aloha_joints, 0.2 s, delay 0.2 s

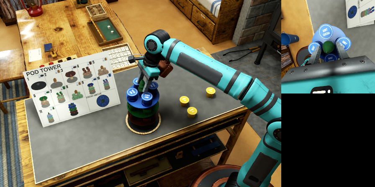R joints -21 -5 88 15 89 121, 564 259 278, 4 30 -95, 99 -15 0, 50. Camera -93 673 1097, 57 -35 -75, -55 -84 -2
[-0.371, -0.094, 1.533, 0.270, 1.546, 2.104, 0.46]

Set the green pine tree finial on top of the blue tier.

[-0.369, -0.083, 1.465, 0.270, 1.601, 2.118, 0.46]
